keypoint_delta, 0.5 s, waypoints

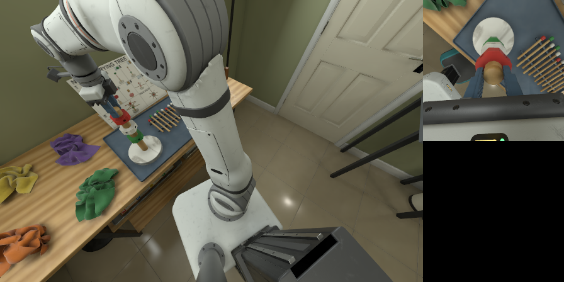R -350 370 376, 0 100 0, -18 0 98, 31. Base. Camera 673, 0 84 55, 100 0 0

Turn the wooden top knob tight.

R500500500484501530516501469 B500500500
